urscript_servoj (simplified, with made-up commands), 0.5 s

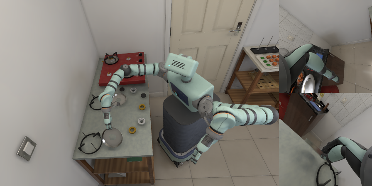R joints 110 50 -88 69 -71 52 142, 674 -64 168, 6 10 -99, 53 84 12, 0, tips 12 37 102, 19 47 105, 6 47 106. L joints 63 134 -20 107 144 -94 59, 400 429 384, 0 0 -100, -97 -26 0, 81, tips 13 10 103, 18 -89 104, 3 -90 105. Torso joints 156. Base. Camera 723 580 1118, -29 -62 -73, -85 51 -9
right: servoj([1.9157, 0.8690, -1.5330, 1.1967, -1.2455, 0.9083, 2.4809])
right: rq_move(255)
right: set_thumb([0.012, 0.037, 0.102])
right: set_index([0.019, 0.047, 0.105])
right: set_middle([0.006, 0.047, 0.106])
left: servoj([1.0927, 2.3335, -0.3415, 1.8603, 2.5128, -1.6346, 1.0319])
left: rq_move(0)
left: set_thumb([0.013, 0.010, 0.103])
left: set_index([0.018, -0.089, 0.104])
left: set_middle([0.003, -0.090, 0.105])
set_torso([0.156])
set_base([0.000, 0.000, 0.0000])

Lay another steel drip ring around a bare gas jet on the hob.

right: servoj([1.9643, 1.2235, -1.5583, 1.4956, -1.2886, 0.9162, 2.5974])
right: set_thumb([0.014, 0.050, 0.097])
right: set_index([0.018, 0.037, 0.101])
right: set_middle([0.005, 0.036, 0.099])
left: servoj([1.0925, 2.3324, -0.3423, 1.8600, 2.5118, -1.6339, 1.0315])
set_base([0.000, 0.000, 0.0007])
